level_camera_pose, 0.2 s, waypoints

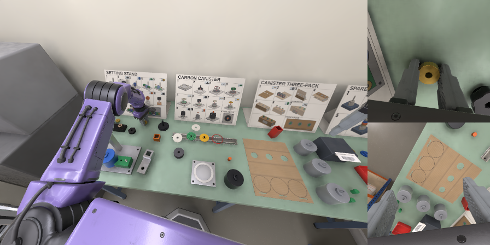R 393 230 134, 0 100 0, -58 0 81, 94. L -264 631 548, 0 100 0, -42 0 -91, 29. Base. Camera 647, 0 76 65, 100 0 0
R598558283500600500442500581094 L434658387500600500458500409029 B500500500

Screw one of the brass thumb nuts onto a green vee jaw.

L435650387500600500458500409019
